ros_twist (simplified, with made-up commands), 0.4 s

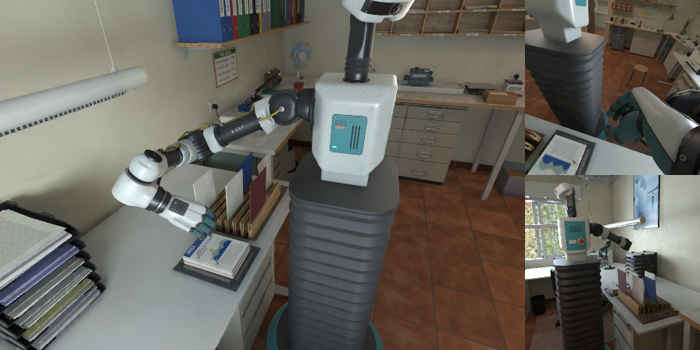R 286 -340 342, -48 9 -87, 8 99 6, 13, tips 15 33 124, 21 61 126, 4 61 125, -13 62 121, -28 63 109. Base. Camera 815 42 864, -80 -32 -51, -35 94 -4

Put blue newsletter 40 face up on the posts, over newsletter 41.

twist: {linear: {x: -0.003, y: 0.001, z: 0.001}, angular: {x: 0.00, y: 0.00, z: 0.00}}
gripper: {position: 0.014}
thumb: {thumb_x: 0.000, thumb_y: 0.000, thumb_z: 0.000}
index: {index_x: 0.000, index_y: 0.000, index_z: 0.000}
middle: {middle_x: 0.000, middle_y: 0.000, middle_z: 0.000}
ring: {ring_x: 0.000, ring_y: 0.000, ring_z: 0.000}
little: {little_x: 0.000, little_y: 0.000, little_z: 0.000}
cmd_vel: {linear: {x: -0.292, y: 0.104}, angular: {z: -0.010}}
